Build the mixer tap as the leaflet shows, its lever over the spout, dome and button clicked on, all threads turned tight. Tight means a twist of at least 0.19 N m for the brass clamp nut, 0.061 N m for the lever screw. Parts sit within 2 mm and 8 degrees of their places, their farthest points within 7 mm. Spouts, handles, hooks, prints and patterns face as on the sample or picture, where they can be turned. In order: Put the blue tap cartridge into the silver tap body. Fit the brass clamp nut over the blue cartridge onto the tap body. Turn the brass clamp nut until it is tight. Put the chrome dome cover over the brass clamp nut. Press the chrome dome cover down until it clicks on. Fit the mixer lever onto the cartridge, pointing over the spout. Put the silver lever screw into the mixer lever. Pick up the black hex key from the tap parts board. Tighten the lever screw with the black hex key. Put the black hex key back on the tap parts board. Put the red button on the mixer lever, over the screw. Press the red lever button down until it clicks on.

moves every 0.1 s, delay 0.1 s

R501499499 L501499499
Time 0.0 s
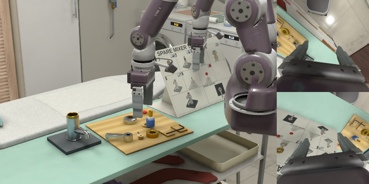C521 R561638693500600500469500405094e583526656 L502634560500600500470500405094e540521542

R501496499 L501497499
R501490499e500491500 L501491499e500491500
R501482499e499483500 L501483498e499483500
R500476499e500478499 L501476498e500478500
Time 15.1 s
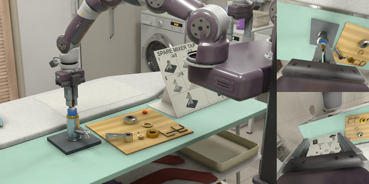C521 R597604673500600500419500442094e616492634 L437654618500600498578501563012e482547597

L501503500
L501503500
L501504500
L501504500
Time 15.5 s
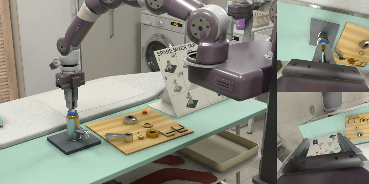C521 R597604673500600500419500442094e616492634 L437656618500600498578501563012e481549597

L501504500
L501504500
L501503500
L501501500
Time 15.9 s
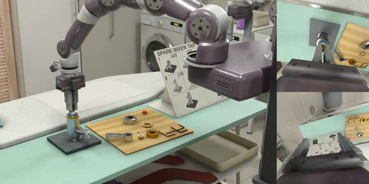C521 R597604673500600500419500442094e616492634 L437659618500600498578501563012e481551597

hold
hold
L501499500501499500540
L501499500501499500540
L501499499500500500540
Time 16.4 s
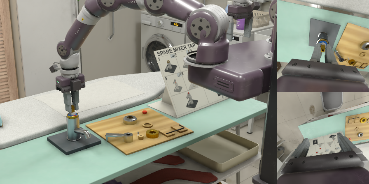C521 R597604673500600500419500442094e616492634 L437659618500600499577501564050e481551597

L502499499500500500512
hold
hold
hold
hold
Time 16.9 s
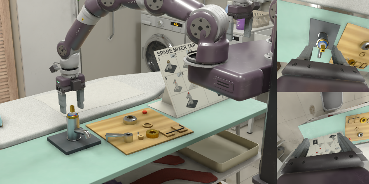C521 R597604673500600500419500442094e616492634 L438659618500600499577501564062e481551597

L501488500
L502477500500501500500
L507475500500502500500
L514481501500505500500
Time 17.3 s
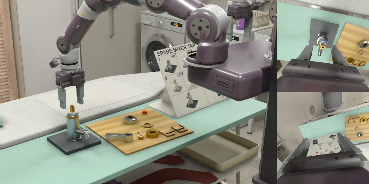C521 R597604673500600500419500442094e616492634 L438653618500600499578501563062e482547597

L526489503500511500500
L538497504500517500500
L546501505500522500500
L552503506500525500500
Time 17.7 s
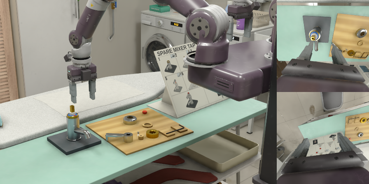C521 R597604673500600500419500442094e616492634 L450650620499600499588501547062e487538598

L554507506500526499500
L553510506500526499500
L552514506500526499500
L551518505500526499500
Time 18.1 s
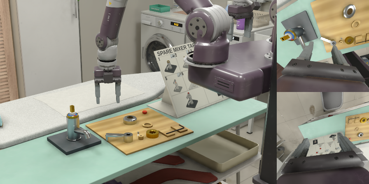C521 R597604673500600500419500442094e616492634 L473653623499600499600501509062e496533604

Re500501500 L549521505500526499500e516509523
L549524505501526500500
R501499499500500500500 L548525506501526500500
R501499499 L548525506500525499500
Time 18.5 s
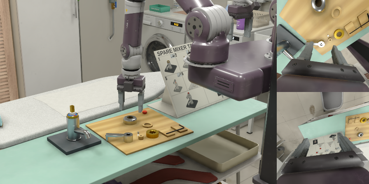C521 R597604673500600500419500442094e616492634 L497664626499600500594501465062e506538616

L542525505500522499500
L533526502501518500500
L520526500501511500500
L510524499
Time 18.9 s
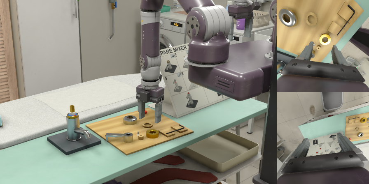C521 R597604673500600500419500442094e616492634 L510674628500600500582500443062e513546622

L504517499
L501509500
L500504500
L500502499
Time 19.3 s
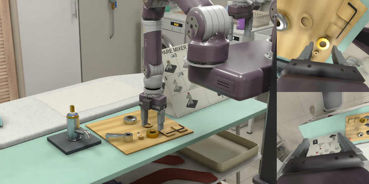C521 R597604673500600500419500442094e616492634 L512681628500600500581500442062e514553625

hold
hold
L500499499
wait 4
L500500499
hold
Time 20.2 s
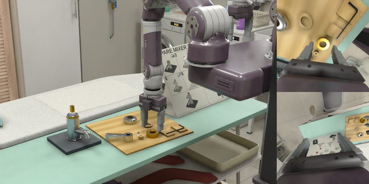C521 R597604673500600500419500442094e616492634 L512681628500600500581500442062e514554625

hold
L500499499
hold
L500503499
L500510499
L500514500
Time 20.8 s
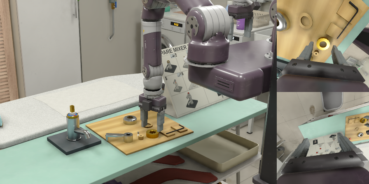C521 R597604673500600500419500442094e616492634 L511682628500600500581500442062e514555625

L501512499
L501508499
L500504499
hold
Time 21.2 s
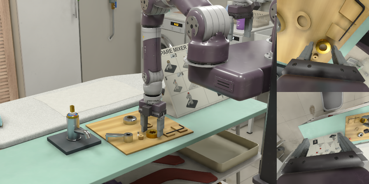C521 R597604673500600500419500442094e616492634 L512687628500600500581500442062e514560625

hold
hold
L501500500500500500460
L501500500500500500460
L500499499500500500460
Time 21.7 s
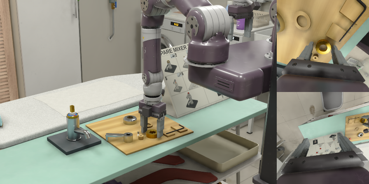C521 R597604673500600500419500442094e616492634 L511688628500600500581500442051e514560625

L500499499500500501490
L500499499500500501490
L501499499500500500490
hold
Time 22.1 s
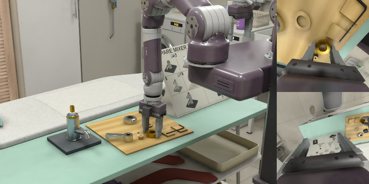C521 R597604673500600500419500442094e616492634 L511688628499600500581500442048e514560625

hold
L500499499
hold
hold
L500487499
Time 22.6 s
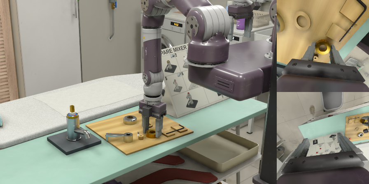C521 R597604673500600500419500442094e616492634 L511688628500600500581500442048e514560625

L500474499
L495466498500497500500
L488463497500494500500
L477464496500486499500
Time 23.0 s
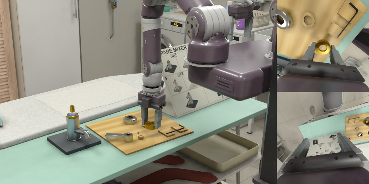C521 R597604673500600500419500442094e616492634 L510676628499600500583501444048e514551624

L466467494500479499500
L459469493500475500500
L456469492499474500500
L455468492499473500500
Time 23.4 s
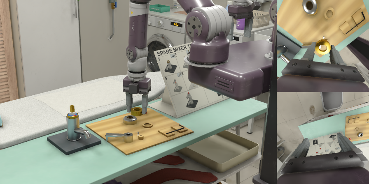C521 R597604673500600500419500442094e616492634 L495662626500600501596500473048e506538615

L455468493499473501500
L454471493499473501500
L451474493500473500500
L449480492500473500500
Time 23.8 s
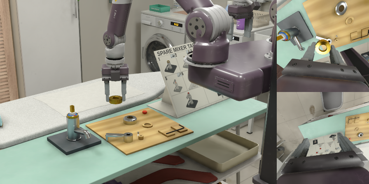C521 R597604673500600500419500442094e616492634 L475649623500600500599500513048e499529605

L447485492500473501500
L446489492500474501500
L447493492499474501500
L456499493499478501500
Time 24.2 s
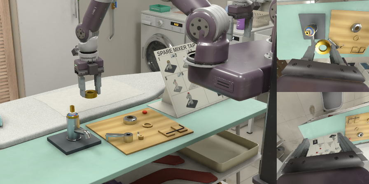C521 R597604673500600500419500442094e616492634 L449644619501600500584500555048e488533597

L466505495500483501500
L478512497500490501500
L489517499
L496514500
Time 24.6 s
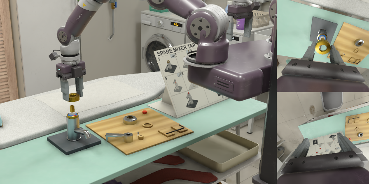C521 R597604673500600500419500442094e616492634 L438648617501600499574500568048e483540596

L500509499
L501504499
L501501500
L501500500
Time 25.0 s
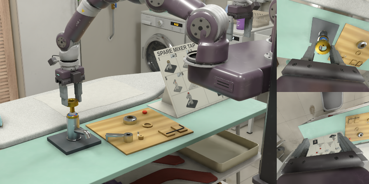C521 R597604673500600500419500442094e616492634 L438651617500600499574501567048e482544596

hold
hold
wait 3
L502498500
hold
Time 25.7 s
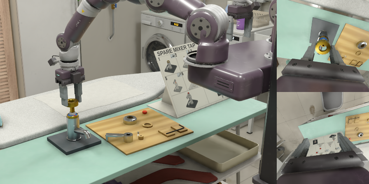C521 R597604673500600500419500442094e616492634 L438652618500600499574501567048e482545596

hold
hold
L502506499
L502514499
L501517499
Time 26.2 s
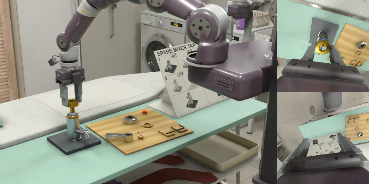C521 R597604673500600500419500442094e616492634 L438653618500600499574501567048e482545596

L500516500
L501513500
L502508500
L501505499
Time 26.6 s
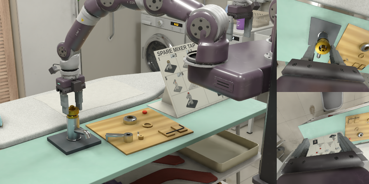C521 R597604673500600500419500442094e616492634 L438661618500600499574500567048e480552597

L501505499
hold
hold
hold
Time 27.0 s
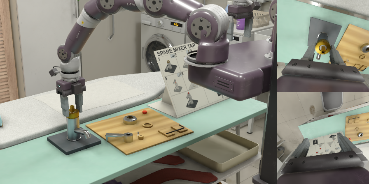C521 R597604673500600500419500442094e616492634 L438662618500600499574500567048e480553597

L502502499500511501500
L502502499500525501500
L502502499500539500500
L502502499500549500500
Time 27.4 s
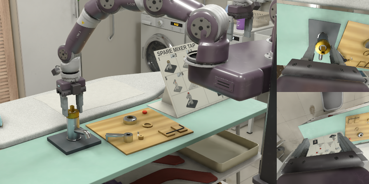C521 R597604673500600500419500442094e616492634 L438662618499600500585501553048e480553597

L502502499500553500500
L502502499500554500500
L502502498500555500500
L502502498500555500500
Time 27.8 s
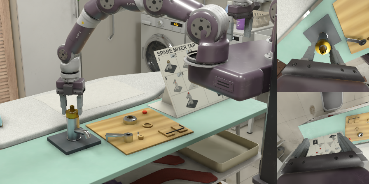C521 R597604673500600500419500442094e616492634 L438662618500600500598501480048e480553597

L502502498500554500500
L502502498500554500500
L502502498500555500500
L502502498501555500500
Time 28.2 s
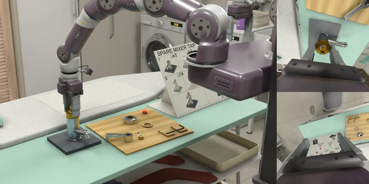C521 R597604673500600500419500442094e616492634 L438662618500600500553500415048e480553597

L502502499501555500500
L501502498500555500500
L501502498500554500500
L501502498500554500500
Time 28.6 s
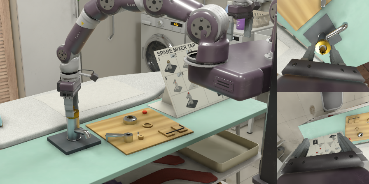C521 R597604673500600500419500442094e616492634 L438662618500600500464501407048e480554597

L501502498500555500500
L501502498500555500500
L501502498500555500500
L501501498500555500500
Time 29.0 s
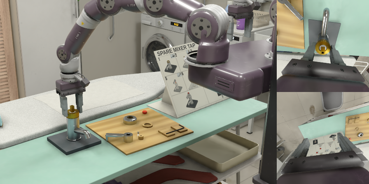C521 R597604673500600500419500442094e616492634 L438662618501600500412501452048e480554597

L501501498500555500500
L501501498500555500500
L501501498500555500500
L501500499500554500500
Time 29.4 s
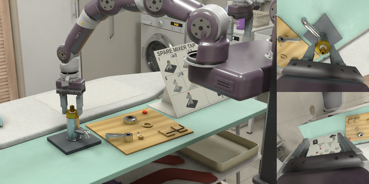C521 R597604673500600500419500442094e616492634 L438662618501600499409501542048e480554597

L501500499501554500500
L501500499501554500500
L501500499500554501500
L501499499500553501500
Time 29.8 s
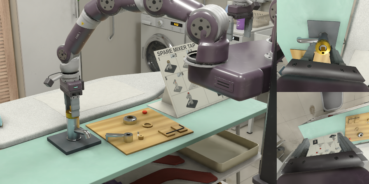C521 R597604673500600500419500442094e616492634 L438662618501600499458501591048e480554597

L501499499501543500500
L501499499501531500500
L501499499501517500500
hold
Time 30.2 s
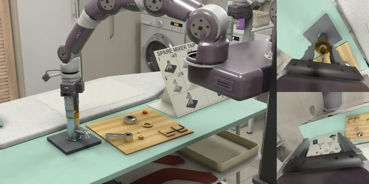C521 R597604673500600500419500442094e616492634 L438662618500600499522501598048e480554597

hold
L501499499500500500510
L501499499500500500509
hold
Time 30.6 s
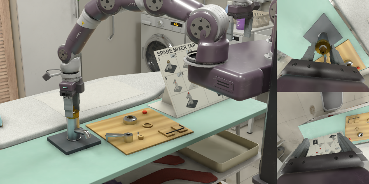C521 R597604673500600500419500442094e616492634 L438662618500600499527501596052e481554597

hold
L501499500501498500500
L501499500501488500500
L501499500500476500500
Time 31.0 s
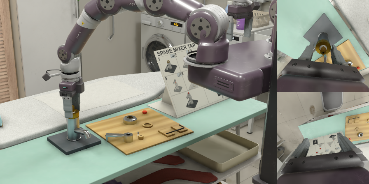C521 R597604673500600500419500442094e616492634 L438663618500600500523500597057e480554597

L501499500500464500500
L501499500500455500500
L501498499500450500500
L501498499500449500500
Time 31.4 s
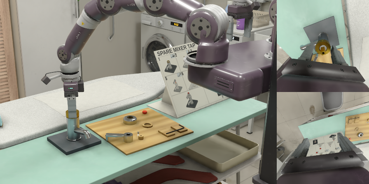C521 R597604673500600500419500442094e616492634 L438663618500600500476500597057e480554597

L501499500500449500500
L501499500500449500500
L501499500499449500500
L501499499500449499500
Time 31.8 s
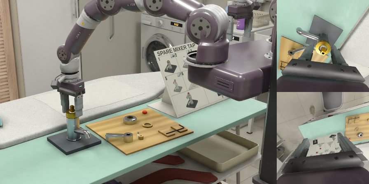C521 R597604673500600500419500442094e616492634 L438662618500600500415500552057e480554597

L501499499500449500500
L501499499500449500500
L501499500500450500500
L501499499500450500500
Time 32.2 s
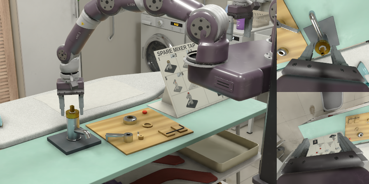C521 R597604673500600500419500442094e616492634 L438663618500600500405500469057e480554597

L501499499500449500500
L501498499500449500500
L501498499500450500500
L501499499500449500500
